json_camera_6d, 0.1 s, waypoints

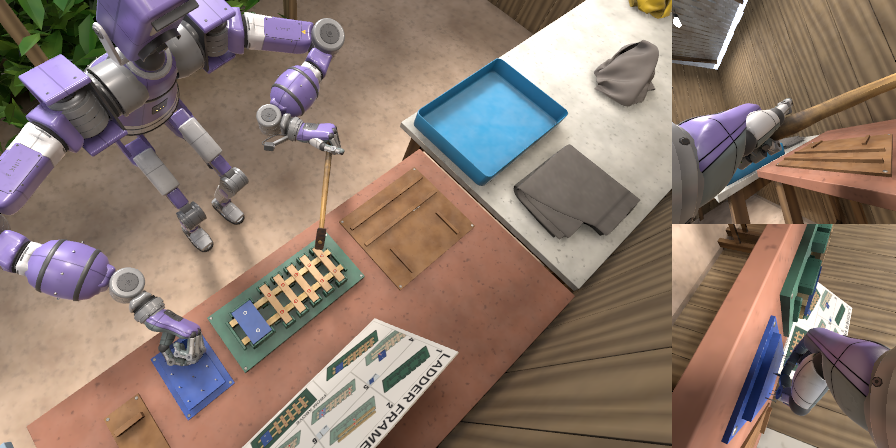R -336 320 860, 8 100 -1, 99 -8 11, 0, tips 18 40 106, 19 51 108, 6 44 68, -10 41 61. L 14 -178 1067, 62 65 44, -74 31 59, 0, tips 63 -97 79, 22 -37 62, 5 -41 52, -12 -41 48. Base. Camera 1770, 8 -42 -90
{"right": {"position": [-0.336, 0.320, 0.860], "rotation": [-0.108, 0.019, 0.994, 0.991, -0.075, 0.109], "gripper": 0.000, "thumb": [0.018, 0.040, 0.106], "index": [0.019, 0.051, 0.108], "middle": [0.006, 0.044, 0.068], "ring": [-0.010, 0.041, 0.061]}, "left": {"position": [0.014, -0.178, 1.067], "rotation": [-0.250, 0.693, -0.676, -0.743, 0.311, 0.593], "gripper": 0.000, "thumb": [0.063, -0.097, 0.079], "index": [0.022, -0.037, 0.062], "middle": [0.005, -0.041, 0.052], "ring": [-0.012, -0.041, 0.048]}, "base": [0.000, 0.000, 0.000]}

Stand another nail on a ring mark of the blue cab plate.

{"right": {"position": [-0.336, 0.319, 0.857], "rotation": [-0.116, 0.019, 0.993, 0.990, -0.073, 0.117], "gripper": 0.000, "thumb": [0.018, 0.042, 0.104], "index": [0.020, 0.048, 0.107], "middle": [0.006, 0.044, 0.069], "ring": [-0.010, 0.040, 0.061]}, "left": {"position": [0.014, -0.179, 1.066], "rotation": [-0.246, 0.678, -0.692, -0.747, 0.322, 0.581], "gripper": 0.000, "thumb": [0.064, -0.096, 0.080], "index": [0.022, -0.039, 0.058], "middle": [0.005, -0.045, 0.052], "ring": [-0.013, -0.041, 0.047]}, "base": [0.001, 0.000, 0.000]}
